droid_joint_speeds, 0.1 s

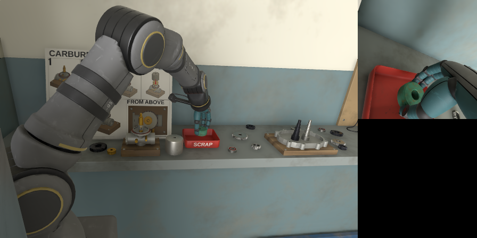R joints 58 35 24 87 -27 26 17, 496 -354 48, 0 0 -100, 77 -63 0, 37, tips 14 13 105, 20 63 105, 5 63 105. Torso joints 485. Base. Camera -227 -163 376, 92 -14 -36, -13 -99 6

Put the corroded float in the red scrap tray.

[-0.08, 0.07, -0.10, 0.02, -0.04, -0.11, 0.06, 0.72, 0.000, 0.000, 0.000, 0.000, 0.000, 0.000, 0.000, 0.000, 0.000, 0.000, 0.000, 0.000, 0.00]
